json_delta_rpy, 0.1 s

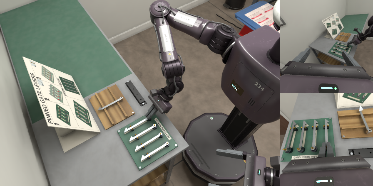R 460 -193 51, 68 4 -73, 6 -100 0, 4. L 433 175 308, 62 -70 -36, -78 -56 -28, 110. Base. Camera 661 210 951, -21 -50 -84, -87 48 -7

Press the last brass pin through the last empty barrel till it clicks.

{"right": {"position": {"x": -0.5, "y": 0.7, "z": -2.0}, "grip": 0.00}}
